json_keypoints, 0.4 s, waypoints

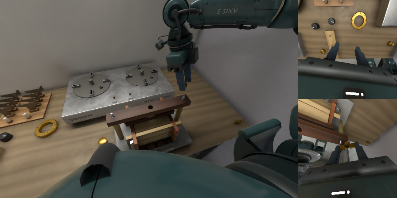R 365 -244 1052, -27 -22 -94, 62 -79 0, 45. L 450 431 1037, 0 0 -100, -25 -97 0, 50. Base. Head -18 48. Camera 104 -24 1316, 64 -21 -74, -31 -95 0
{"right": {"points": [397.4, -217.7, 1164.5, 345.1, -218.1, 1051.7, 385.1, -269.0, 1051.9]}, "left": {"points": [449.6, 430.2, 1156.8, 441.4, 396.5, 1036.6, 458.7, 464.7, 1036.9]}, "base": [0.0, 0.0, 0.000], "head": [-0.314, 0.837]}

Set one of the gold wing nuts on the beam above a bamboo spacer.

{"right": {"points": [386.6, -78.9, 1212.4, 338.1, -74.0, 1099.4, 364.5, -122.0, 1099.2]}, "left": {"points": [449.6, 430.2, 1157.2, 441.5, 396.4, 1037.1, 458.7, 464.7, 1037.3]}}
